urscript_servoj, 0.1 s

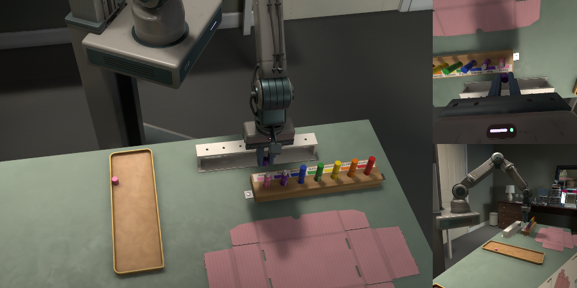R joints 13 45 -31 102 32 43 -1, 481 -304 112, 0 0 -100, -86 -50 0, 15. Torso joints 556. Base. Camera 659 -1085 1091, -24 61 -76, 93 37 0
servoj([0.2325, 0.7865, -0.5395, 1.7728, 0.5657, 0.7462, -0.0256])
rq_move(220)
set_torso([0.556])
set_base([0.000, 0.000, 0.0000])

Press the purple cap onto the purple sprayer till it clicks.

servoj([0.2035, 0.8456, -0.5343, 1.6514, 0.5636, 0.8020, 0.0536])
rq_move(255)
set_base([0.000, 0.000, 0.0003])
